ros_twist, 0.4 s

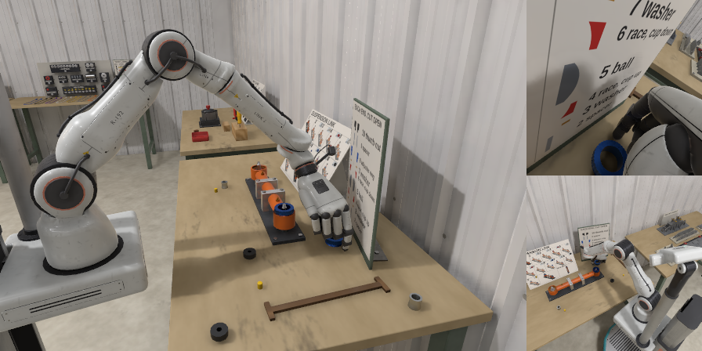R 700 -103 22, 16 -1 -99, -2 -100 0, 49, tips 21 18 177, 22 115 178, 9 62 106, -14 57 94, -30 56 85. Base. Camera 201 -772 549, 36 85 -38, 92 -40 -3

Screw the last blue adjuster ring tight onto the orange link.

twist: {linear: {x: -0.001, y: 0.001, z: -0.001}, angular: {x: 0.00, y: 0.00, z: 0.00}}
gripper: {position: 0.043}
thumb: {thumb_x: 0.000, thumb_y: 0.017, thumb_z: 0.000}
index: {index_x: 0.000, index_y: -0.015, index_z: 0.001}
middle: {middle_x: 0.000, middle_y: 0.000, middle_z: 0.000}
ring: {ring_x: 0.000, ring_y: 0.000, ring_z: 0.000}
little: {little_x: 0.000, little_y: 0.000, little_z: 0.000}
cmd_vel: {linear: {x: 0.000, y: 0.000}, angular: {z: 0.000}}
